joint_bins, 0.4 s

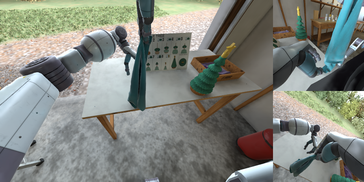R joints 146 50 -84 131 84 -92 80, 562 -107 433, 0 0 -100, 100 0 0, 0, tips 19 50 154, 30 60 154, 5 64 154. L joints 107 9 -79 54 124 -103 -49, 707 -75 155, -56 23 -80, 37 93 1, 30, tips 21 -33 153, 30 -83 154, 5 -84 154. Torso joints 418. Base. Head -10 50. Camera 218 -14 565, 63 -11 -77, -18 -98 0

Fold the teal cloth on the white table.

128 128 128 128 128 128 128 0 128 128 128 128 128 128 128 128 128 123 115 124 125 126 118 121 65 128 128 128 128 128 128 128 128 128 128 128 128 128 128 128
